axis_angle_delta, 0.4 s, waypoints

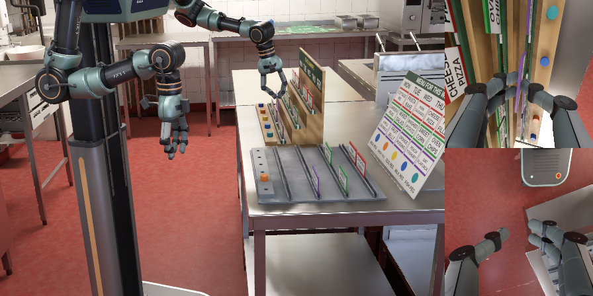R 277 -240 169, 0 0 -100, -2 100 0, 26, tips 0 -22 146, 12 21 147, -12 21 147. L 374 450 146, 21 10 -97, -92 -31 -23, 0, tips 0 9 145, 12 -7 147, -12 -8 146. Base. Camera 788 -1277 594, -33 88 -35, 94 33 -4

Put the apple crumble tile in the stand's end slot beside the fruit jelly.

right position: 0.0 0.0 0.0; gripper: 2.6; thumb: 0.0 -0.1 0.1; index: 0.0 0.0 0.0; middle: 0.0 0.0 0.0
left position: -2.8 14.4 -0.5; rotation: -0.26 0.96 0.08 4.9; gripper: 0.0; thumb: 0.0 -0.9 -0.4; index: 0.0 0.7 -0.3; middle: 0.0 0.7 -0.3
base: 0.0 0.0 0.0
